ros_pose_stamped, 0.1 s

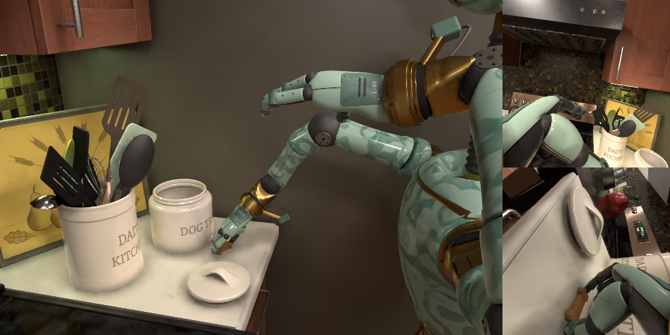R 526 -194 12, 44 -21 -88, 48 88 3, 31, tips 11 8 105, 13 66 105, 6 37 59. L 301 139 437, 49 -71 -50, -87 -43 -23, 81, tips 13 10 103, 18 -89 104, 3 -89 105. Camera 250 625 548, 22 -91 -36, -97 -24 -1
right_pose: {position: {x: 0.5263, y: -0.1938, z: 0.0121}, orientation: {x: 0.241, y: 0.938, z: -0.047, w: 0.245}}
right_gripper: {position: 0.0307}
right_thumb: {thumb_x: 0.0111, thumb_y: 0.0081, thumb_z: 0.1045}
right_index: {index_x: 0.0127, index_y: 0.0658, index_z: 0.1052}
right_middle: {middle_x: 0.0056, middle_y: 0.0369, middle_z: 0.0595}
left_pose: {position: {x: 0.3010, y: 0.1385, z: 0.4366}, orientation: {x: 0.704, y: -0.504, z: 0.470, w: 0.171}}
left_gripper: {position: 0.0806}
left_thumb: {thumb_x: 0.0127, thumb_y: 0.0103, thumb_z: 0.1033}
left_index: {index_x: 0.0178, index_y: -0.0890, index_z: 0.1043}
left_middle: {middle_x: 0.0034, middle_y: -0.0895, middle_z: 0.1053}

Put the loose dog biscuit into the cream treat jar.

right_pose: {position: {x: 0.5269, y: -0.1935, z: 0.0114}, orientation: {x: 0.241, y: 0.938, z: -0.046, w: 0.245}}
right_gripper: {position: 0.0153}
right_thumb: {thumb_x: 0.0131, thumb_y: 0.0239, thumb_z: 0.1025}
right_index: {index_x: 0.0139, index_y: 0.0529, index_z: 0.1032}
right_middle: {middle_x: 0.0055, middle_y: 0.0370, middle_z: 0.0556}
left_pose: {position: {x: 0.3015, y: 0.1388, z: 0.4364}, orientation: {x: 0.704, y: -0.504, z: 0.470, w: 0.170}}
